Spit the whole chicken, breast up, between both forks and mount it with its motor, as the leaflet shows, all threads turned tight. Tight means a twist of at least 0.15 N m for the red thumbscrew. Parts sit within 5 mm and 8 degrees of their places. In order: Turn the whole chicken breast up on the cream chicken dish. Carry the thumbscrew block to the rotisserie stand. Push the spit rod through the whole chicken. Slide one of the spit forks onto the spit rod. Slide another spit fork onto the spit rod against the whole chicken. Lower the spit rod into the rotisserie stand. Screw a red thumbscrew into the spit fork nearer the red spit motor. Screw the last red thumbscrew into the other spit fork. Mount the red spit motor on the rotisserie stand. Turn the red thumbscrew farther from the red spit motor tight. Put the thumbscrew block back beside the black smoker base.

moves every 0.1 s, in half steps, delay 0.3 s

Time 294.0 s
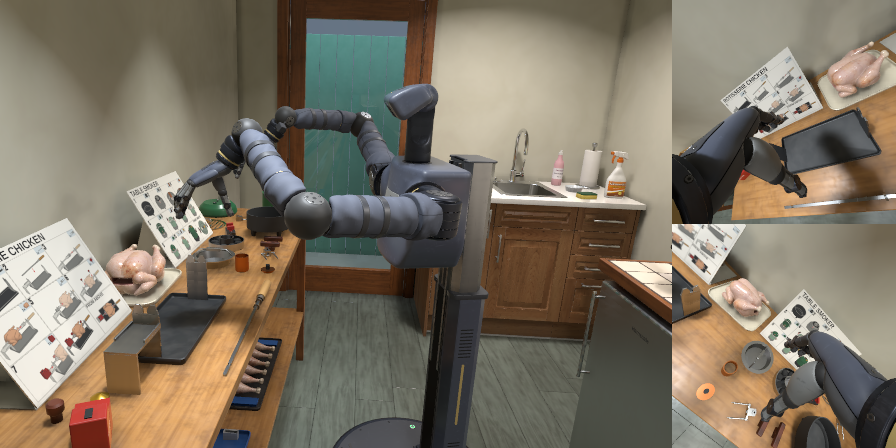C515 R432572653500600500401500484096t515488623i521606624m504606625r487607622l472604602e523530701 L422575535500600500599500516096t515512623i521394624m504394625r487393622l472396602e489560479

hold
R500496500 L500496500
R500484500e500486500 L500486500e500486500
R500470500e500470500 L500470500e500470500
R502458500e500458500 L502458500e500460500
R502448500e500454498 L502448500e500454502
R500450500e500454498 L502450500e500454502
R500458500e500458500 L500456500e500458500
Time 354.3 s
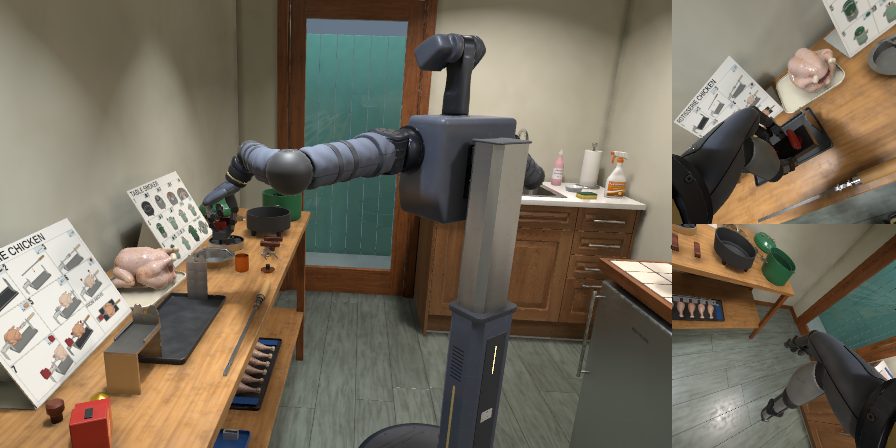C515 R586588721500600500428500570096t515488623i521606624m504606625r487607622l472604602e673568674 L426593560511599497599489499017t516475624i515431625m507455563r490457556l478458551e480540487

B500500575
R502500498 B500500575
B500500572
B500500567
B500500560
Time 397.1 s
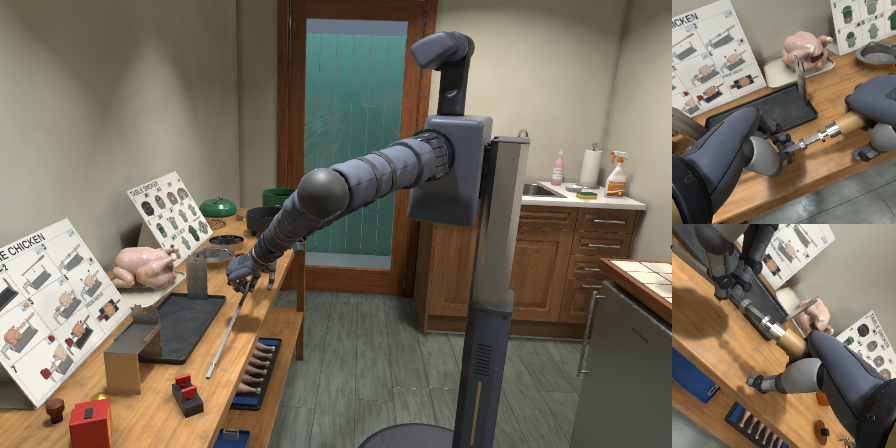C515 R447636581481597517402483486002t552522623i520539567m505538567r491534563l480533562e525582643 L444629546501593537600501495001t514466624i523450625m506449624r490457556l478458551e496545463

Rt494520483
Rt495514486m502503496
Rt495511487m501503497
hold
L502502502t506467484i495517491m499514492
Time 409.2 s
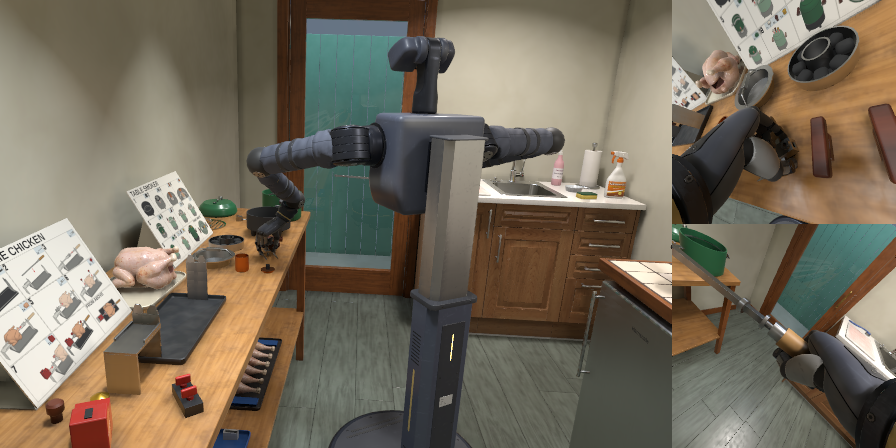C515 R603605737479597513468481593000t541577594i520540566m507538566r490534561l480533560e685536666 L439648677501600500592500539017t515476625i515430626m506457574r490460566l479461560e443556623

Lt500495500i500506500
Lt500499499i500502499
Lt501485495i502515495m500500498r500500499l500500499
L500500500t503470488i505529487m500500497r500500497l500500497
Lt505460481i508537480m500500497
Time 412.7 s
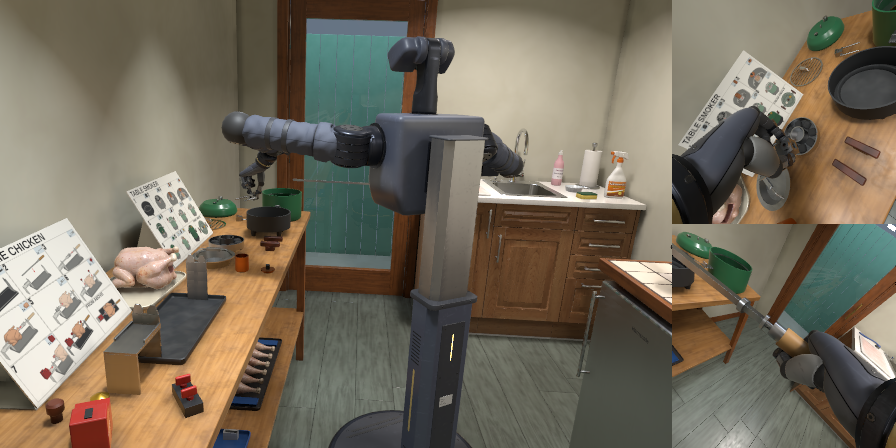C515 R562607731480597516467478592000t541577594i520540566m507538566r490534561l480533560e661561689 L424597689498600499583501444006t515468624i516438625m506455563r490458556l478458551e430529599

R461498494 L481480514500536500500
R463500494 L481482514500538502500
R467502491 L481482514500538502500
R469500493 L483480514500536500500
R471498495 L488482515500536500500
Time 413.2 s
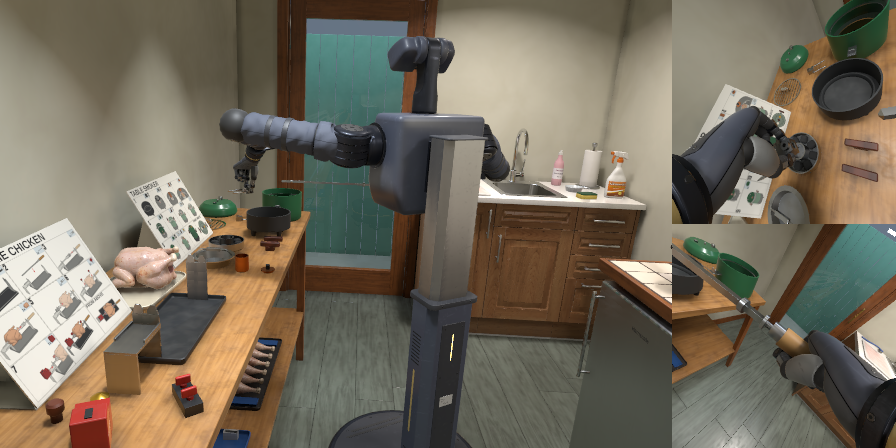C515 R551607730481597517467477592000t541577594i520540566m507538566r490534561l480533560e652565694 L419592694498600499559500419006t515468624i516438625m506455563r490458556l478458551e430526595

R473498495502500504500 L498482518500536502500
R475498494 L528486521500530502500
R477500494500500502500 L559490524500522500500
R481498496 L568496519e504492520
R486498497 L560498514e505484514
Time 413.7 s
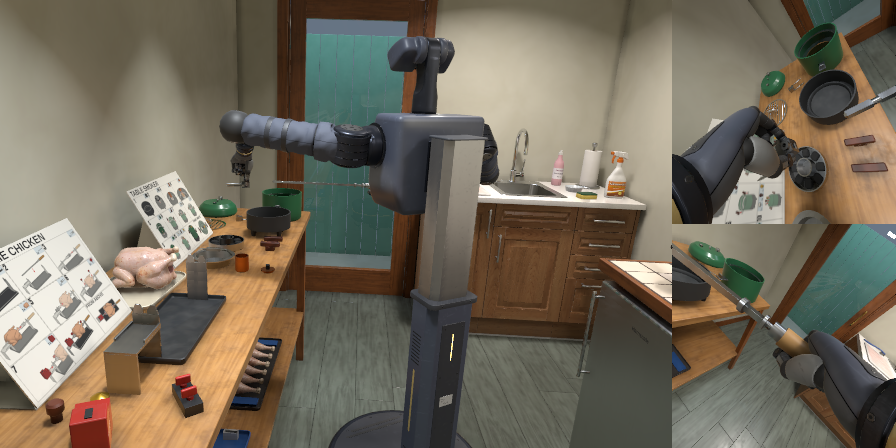C515 R543608729481596518467476591000t541577594i520540566m507538566r490534561l480533560e643570697 L416587698497600500528501404006t515468624i516438625m506455563r490458556l478458551e429527596

L535498506500500500500e503492510
R498498496 L512500501
R498498498
L500500498
hold
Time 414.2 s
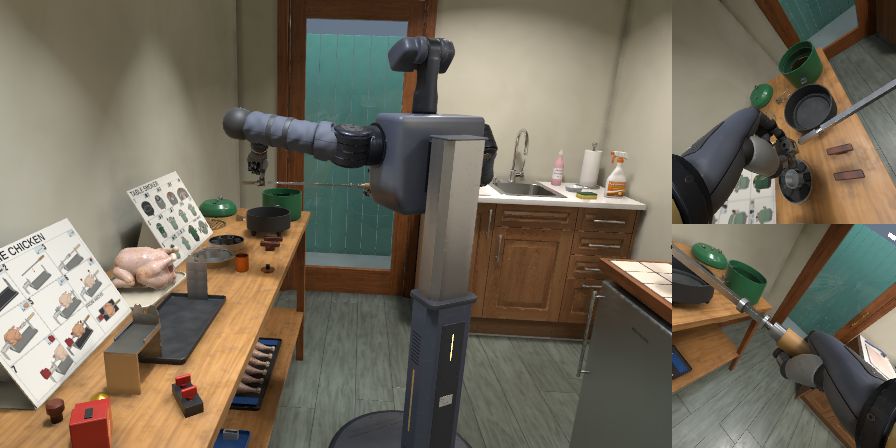C515 R539608728481596518467476591000t541577594i520540566m507538566r490534561l480533560e638571698 L430587702497600500521500402006t515468624i516438625m506455563r490458556l478458551e431526599

hold
hold
hold
hold
L500496498
hold
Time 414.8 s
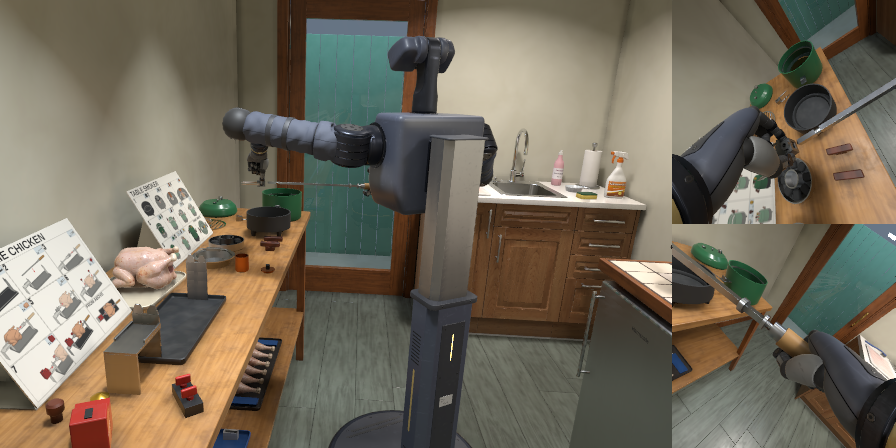C515 R539608728481596518467476591000t541577594i520540566m507538566r490534561l480533560e638571698 L430587702497600500521500402006t515468624i516438625m506455563r490458556l478458551e431526599

L502498500
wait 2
L504498500498500502500
L508496499496498502500
L512496499496498502500
L512496501496498502500
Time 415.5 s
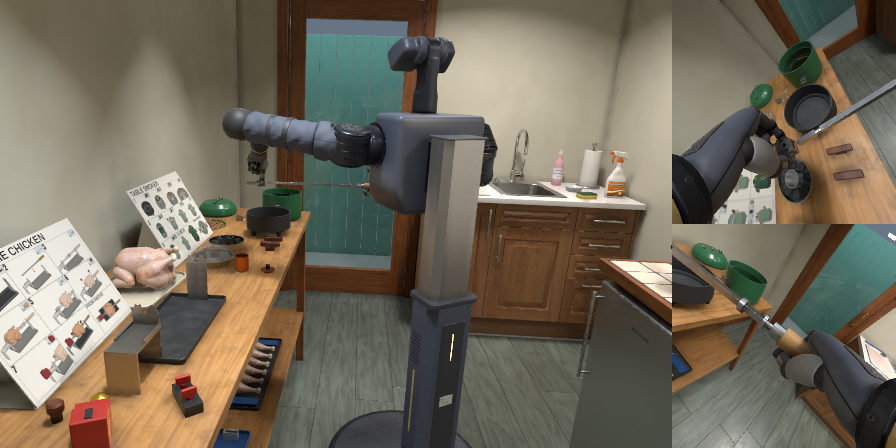C515 R539608728481596518467476591000t541577594i520540566m507538566r490534561l480533560e638571698 L430587702497600499522500402006t515468624i516438625m506455563r490458556l478458551e431526599

L512496501496498502500
L512496501
L512498501
L512498503
L512500503
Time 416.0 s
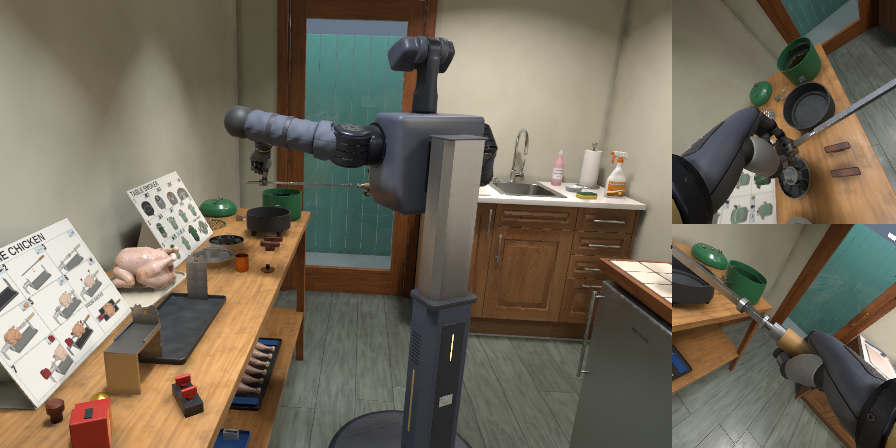C515 R539608728481596518467476591000t541577594i520540566m507538566r490534561l480533560e638571698 L433586702495600496523497403006t515468624i516438625m506455563r490458556l478458551e431524601

L510500501
L510498501
hold
L504498500
hold
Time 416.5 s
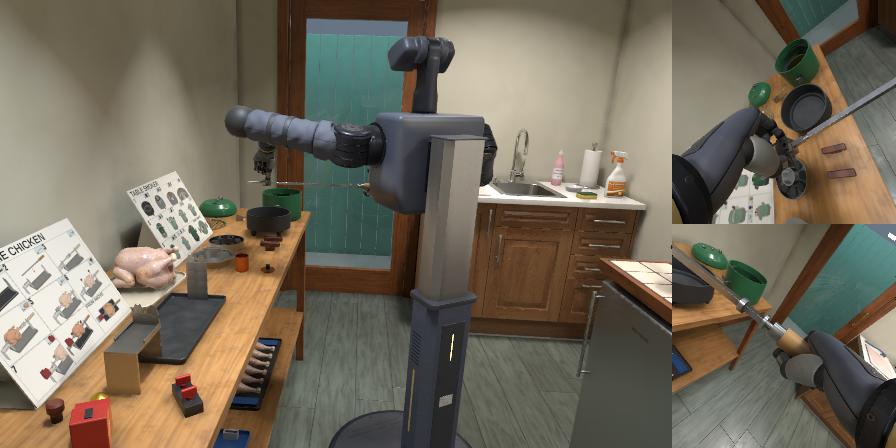C515 R539608728481596518467476591000t541577594i520540566m507538566r490534561l480533560e638571698 L436586703494600496523497403006t515468624i516438625m506455563r490458556l478458551e432524602

hold
L506500501
L533500507
L564500514e511488529
L587502521
L597502524
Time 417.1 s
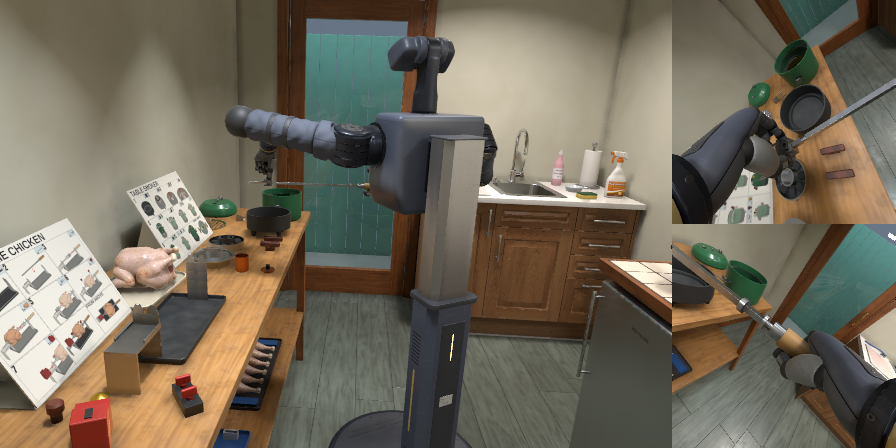C515 R539608728481596518467476591000t541577594i520540566m507538566r490534561l480533560e638571698 L437586703495600496523497403006t515468624i516438625m506455563r490458556l478458551e432524603

L601504524
R500498498 L599504524e528488557
L599504524
L599502524
L599504524
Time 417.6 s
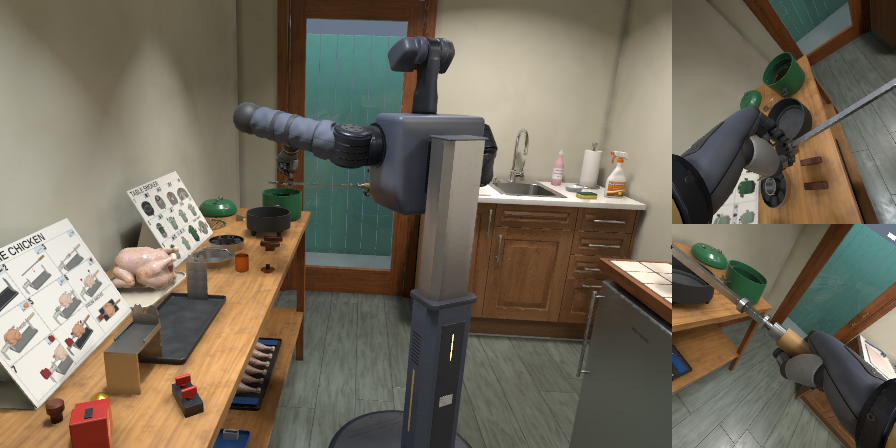C515 R539608728481596518467476591000t541577594i520540566m507538566r490534561l480533560e638572698 L459587708494600496523497403006t515468624i516438625m506455563r490458556l478458551e436522613

L599502524e545494562
L599502524e551494563
L597502522e554496561
L589504521e554498555
L576502518
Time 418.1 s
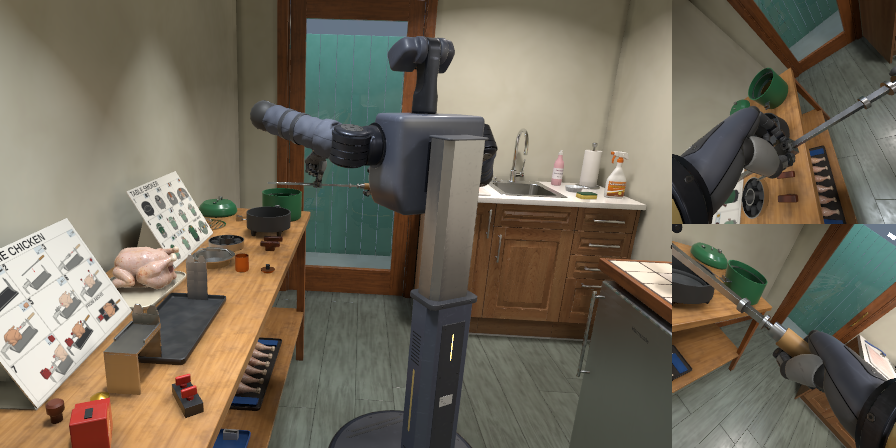C515 R539608728481596518467476591000t541577594i520540566m507538566r490534561l480533560e638571698 L487589715495600496523497403006t515468624i516438625m506455563r490458556l478458551e447520630

L560500514t507462481m500500499r500499500
L539500510
L521500504
hold
L500498500
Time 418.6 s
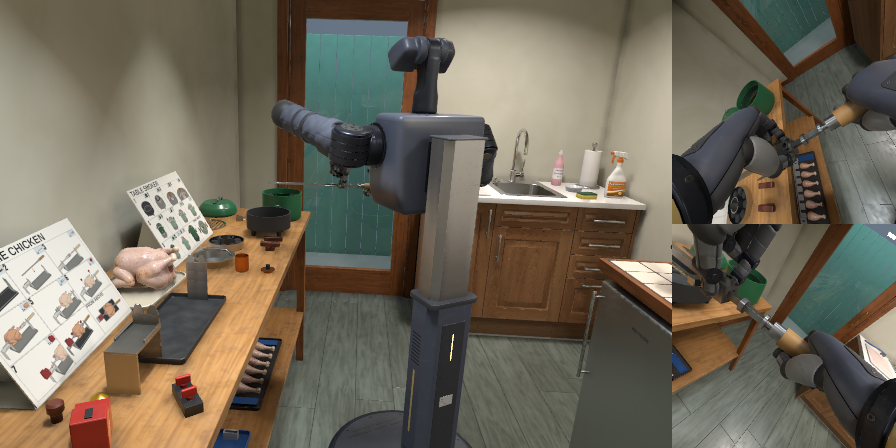C515 R539608728481596518467476591000t541577594i520540566m507538566r490534561l480533560e638571698 L509590720494600496523497403006t515468624i516438625m506455563r490458556l478458551e460520643

hold
hold
Lt504470487i505529486
L502500500500498500500t501489497i501511497
Lt500501500i500499500
Lt500502500i499498500
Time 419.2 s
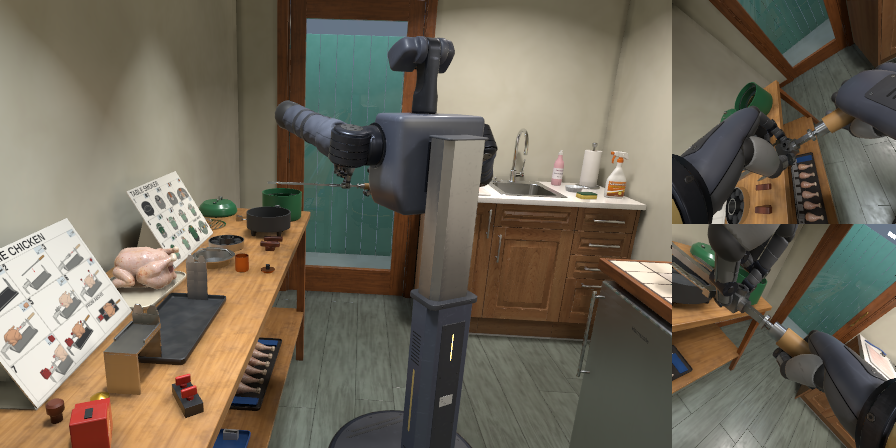C515 R539608728481596518467476591000t541577594i520540566m507538566r490534561l480533560e638571698 L512590720495600496523497403006t515468624i516438625m506455562r490457556l478458551e462521645

L500498498t501502500i500497500
Lt501503500i500496500
Lt501512500i500489500m500501505r500502503l500501504
Lt500514500i500488500m500501506r500502506l500501503
Lt500510500m500499507r500501504l501502505
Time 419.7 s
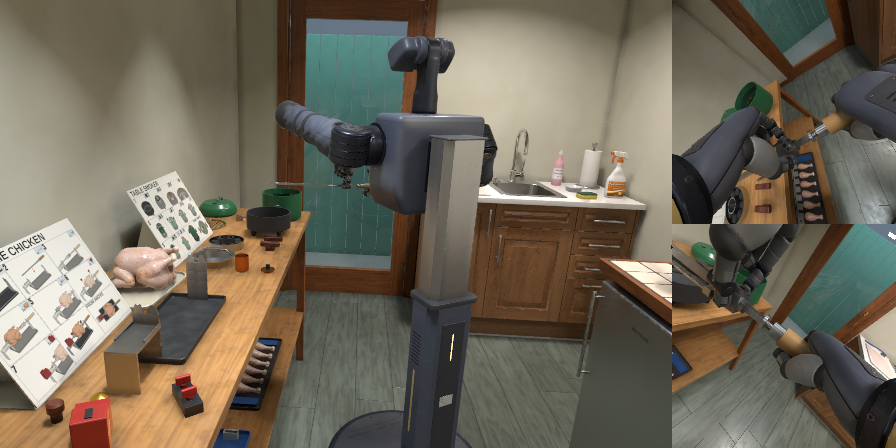C515 R539608728481597518467476591000t541577594i520540566m507538566r490534561l480533560e638572698 L512590720495600496524497403012t515472624i515435626m506455562r490457556l478458551e462521645

Lt500503500m500500506r500500502l500500503
Lm500500505r500500502l500500503
Lm500501504l500500503
Lr500500502l501500502
Lr500500502
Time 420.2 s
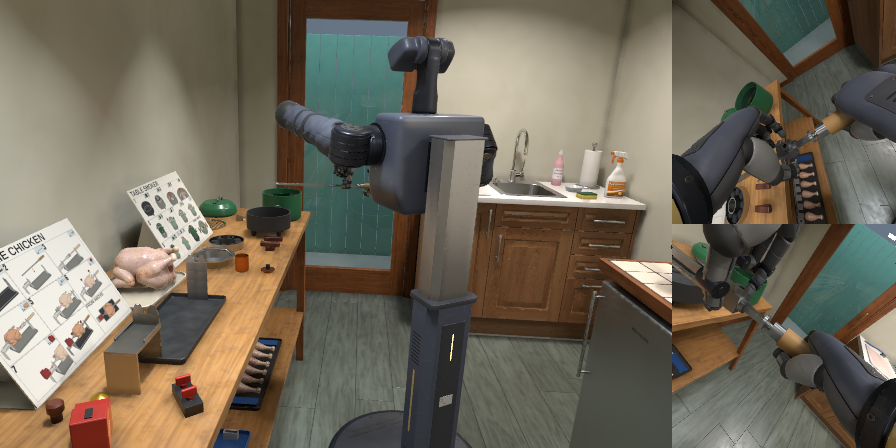C515 R539608728481597518466476591000t541577594i520540566m507538566r490534561l480533560e638571698 L512590720495600496524497403030t515485625i515423626m506456571r490459561l478460556e462521645

L498494498r500500502l501500501
L490468497r500500502
L479438492l500501501
L464422480500498500500r500501501e472456463
R502496498 L450424463500496500500r500501501e463454450
R514496501 L438444446502492500500e449468437
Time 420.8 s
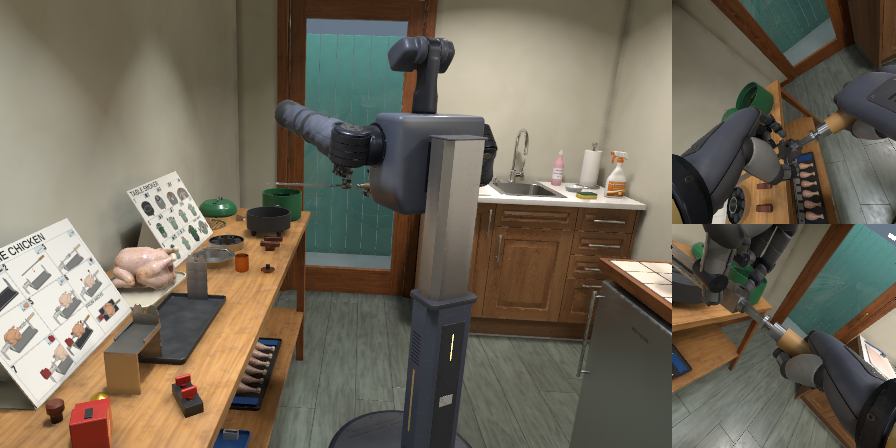C515 R539608728481597518466476591000t541577594i520540566m507538566r490534561l480533560e638571698 L511587720495600496524497403029t515484625i515422626m506457574r490459565l479460559e462519644

R530494503 L431472431502488498500e442484428
R543494506500502504500 L426490423500486498500
R549494507 L428498421500486500500
R555494508e552474483 L428498423500486500500
R557496508500502504500e554470482 L428500423500486500500
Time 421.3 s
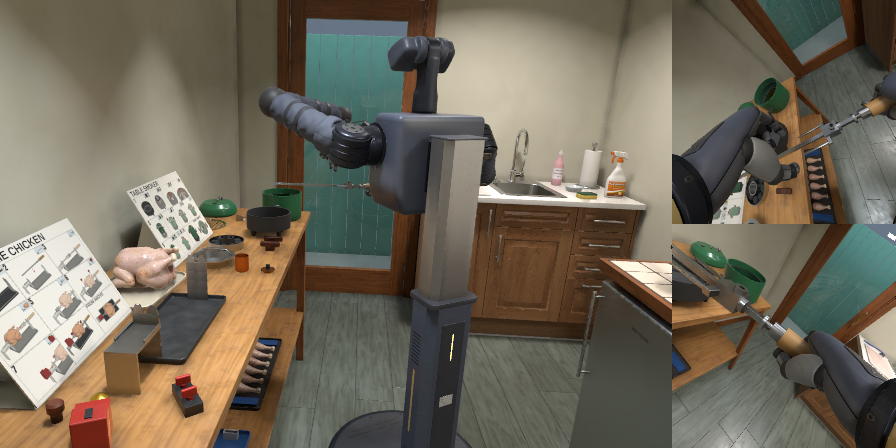C515 R542608729481597518467476591000t541577594i520540566m507538566r490534561l480533560e641570697 L496571709495600497530498405029t515484625i515422626m506457574r490460566l478461560e450510629

R557494510 L428500421500486500500
R557494510498502504500 L428500421500486500500e466512405
R557494510498502504500 L428500421500486498500e472514400
R557496508500502504500 L428498421500486498500
R557496508500502504500 L428498421500486500500
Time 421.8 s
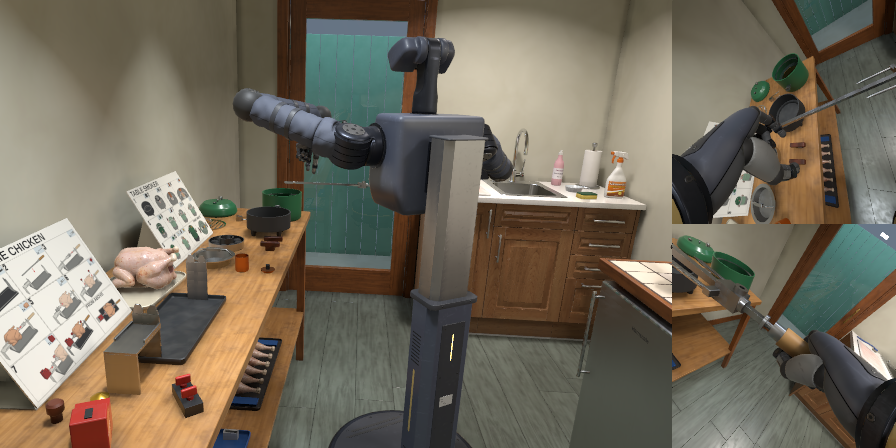C515 R557607731481596520468475591000t541577594i520540566m507538566r490534561l480533560e655564692 L476571688496600497542499409029t515484625i515422626m506457574r490460566l478461560e435513605

R557494510500502504500 L428500423500486500500
R557492510500502504500 L426500423500486500500
R557494510 L426500421500488500500
R557496510500502504500 L428500421500488500500
R557496510 L428498421502486500500
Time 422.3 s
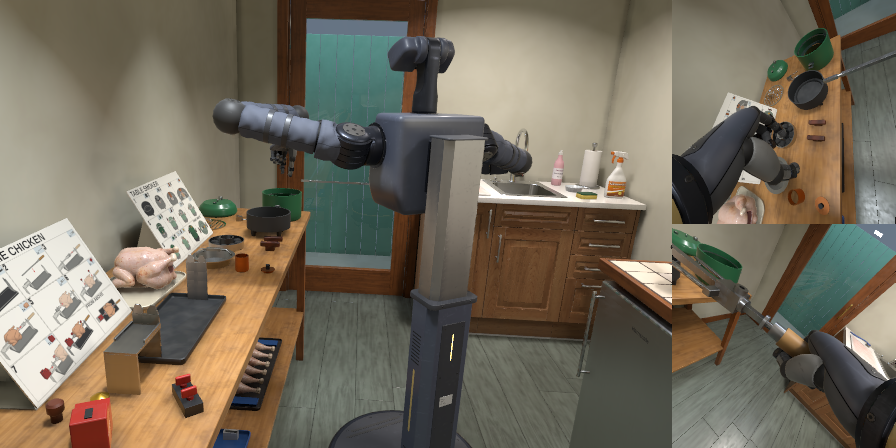C515 R573607734481596521470474592000t541577594i520540566m507538566r490534561l480533560e669556684 L455571667498600498554499416029t515484625i515422626m506457574r490460566l478461560e429521577

R555496508500502504500 L428498423502486500500
R553494509 L428500423500486500500
R549494509500502504500 L428500423500486500500
R545496509 L428500423500486500500e536546440
R539496506 L432500429500486500500e533546450
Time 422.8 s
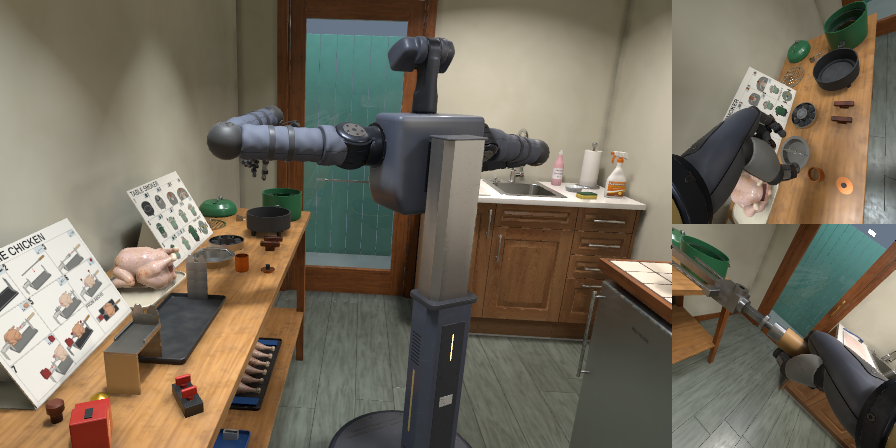C515 R588606736480595522472473592000t541577594i520540566m507538566r490534561l480533560e678546675 L434571646499600499564500423029t515484625i515422626m506457574r490460566l478461560e433534549

R533496505498502502500 L439500436502488500500
R527496505 L452502449500490500500
R522498504 L466502461500494500500
R512498503500500504500 L480498480500496500500
R506498501
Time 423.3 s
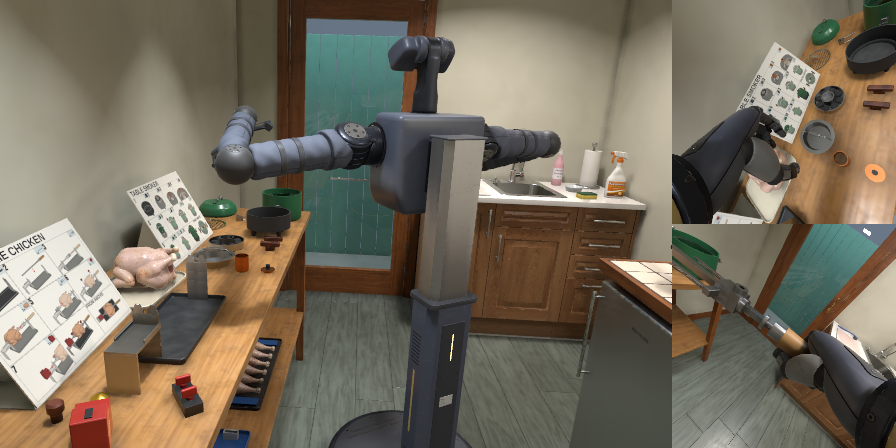C515 R600605738481595523473472592000t541577594i520540566m507538566r490534561l480533560e683538669 L415571627500600500573500432029t515484625i515422626m506457574r490460566l478461560e442546533

hold
hold
hold
L500500498
B501500501
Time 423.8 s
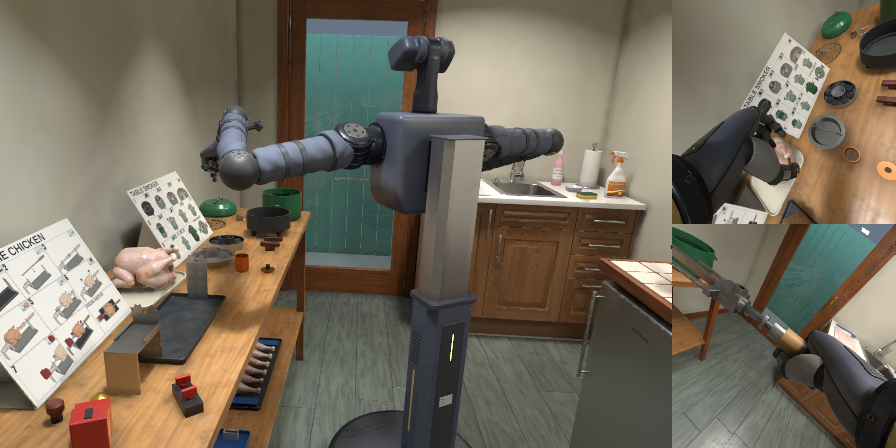C515 R603605739481595523473472592000t541577594i520540566m507538566r490534561l480533560e684536667 L410571622500600500576500435029t515484625i515422626m506457574r490460566l478461560e444548530

B510500507
B525500519
R494500505 B539501530
R489504511 L491506511 B546501535
B545501532
